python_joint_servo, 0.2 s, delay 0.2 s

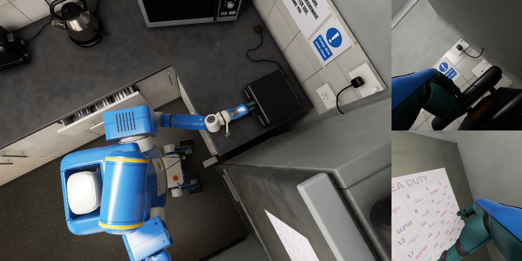R joints 85 107 -18 116 -95 92 -64, 431 -336 640, 78 41 -47, 49 -87 6, 96, tips 15 -12 123, 21 106 124, 4 106 125. L joints 2 13 -12 112 -55 -36 61, 626 246 100, 81 23 -54, -51 -15 -84, 13, tips 16 -32 124, 21 -59 124, 4 -61 124. Torso joints 664. Base. Camera 293 26 1306, 2 13 -99, 98 -19 0
right.servo_j([1.491, 1.869, -0.321, 2.028, -1.654, 1.608, -1.125])
right.gripper.move(0.096)
right.move_thumb(0.015, -0.012, 0.123)
right.move_index(0.021, 0.106, 0.124)
right.move_middle(0.004, 0.106, 0.125)
left.servo_j([0.036, 0.222, -0.214, 1.954, -0.959, -0.636, 1.067])
left.gripper.move(0.013)
left.move_thumb(0.016, -0.032, 0.124)
left.move_index(0.021, -0.059, 0.124)
left.move_middle(0.004, -0.061, 0.124)
torso.move(0.664)
base.move(0.000, 0.000, 0.000)

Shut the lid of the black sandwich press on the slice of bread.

right.servo_j([1.492, 1.867, -0.321, 2.028, -1.656, 1.608, -1.123])
left.servo_j([0.019, 0.222, -0.226, 1.915, -1.065, -0.606, 1.173])
left.gripper.move(0.000)
left.move_thumb(0.016, -0.042, 0.121)
left.move_index(0.021, -0.056, 0.124)
left.move_middle(0.004, -0.059, 0.124)
